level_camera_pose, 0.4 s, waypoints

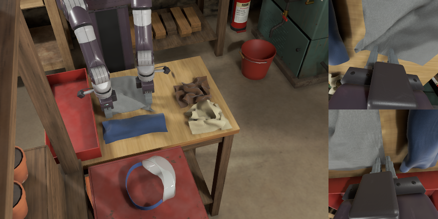R -265 1061 959, -1 100 4, 30 4 -95, 16. L -99 1060 1044, 0 100 0, -16 0 99, 31. Base. Camera 1874, -2 74 68, 100 3 0
R434765490499600504530504405016 L475765511500600500484500599031 B500500500

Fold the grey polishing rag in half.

R433766491499600504530504405009 L475766511500600500484500599028 B500499500
